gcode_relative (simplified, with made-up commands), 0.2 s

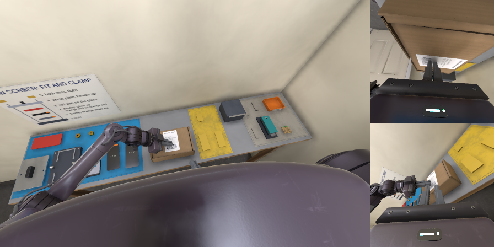R 255 -79 151, 93 23 -30, -7 -68 -73, 12. L 396 14 86, 0 -67 -74, 100 0 0, 2. Base. Head -11 61. Camera 115 -12 795, 47 -10 -88, -20 -98 0

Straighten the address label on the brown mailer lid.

T1 G91 G1 X0.4 Y-0.2 Z-0.1
T2 G91 G1 X-2.1 Y-0.4 Z8.9 A0.0 B0.0 C0.0 S6.1
